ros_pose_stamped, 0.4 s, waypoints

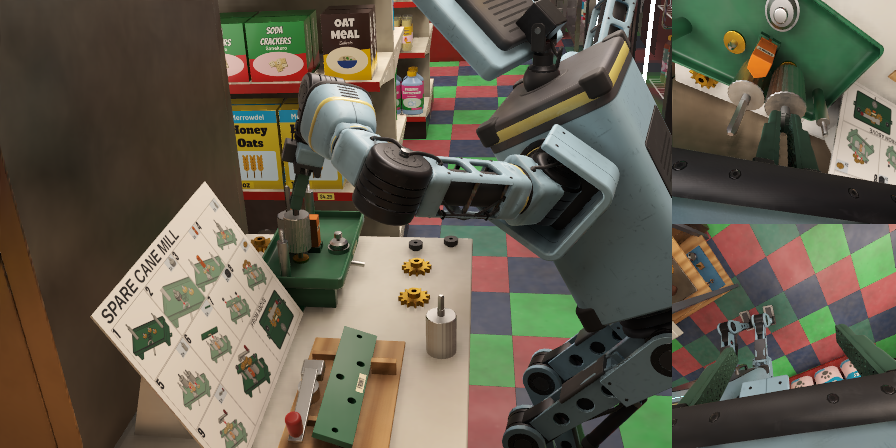R 293 -318 299, 0 0 -100, 0 -100 0, 110. L 507 339 176, 26 16 -95, -50 87 0, 10. Base. Camera -130 1450 741, 40 -80 -44, -91 -42 -7
right_pose: {position: {x: 0.2928, y: -0.3177, z: 0.2987}, orientation: {x: -1.000, y: 0.000, z: 0.000, w: 0.000}}
right_gripper: {position: 0.1100}
left_pose: {position: {x: 0.5067, y: 0.3387, z: 0.1763}, orientation: {x: -0.256, y: 0.954, z: 0.043, w: 0.150}}
left_gripper: {position: 0.0096}
base: {forward: 0.0000, left: 0.0000, turn_left: 0.000}

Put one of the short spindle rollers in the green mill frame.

right_pose: {position: {x: 0.2925, y: -0.3180, z: 0.2986}, orientation: {x: -1.000, y: 0.000, z: 0.000, w: 0.000}}
left_pose: {position: {x: 0.5064, y: 0.3382, z: 0.1688}, orientation: {x: -0.256, y: 0.954, z: 0.043, w: 0.150}}
left_gripper: {position: 0.0000}
base: {forward: 0.0002, left: -0.0003, turn_left: 0.000}
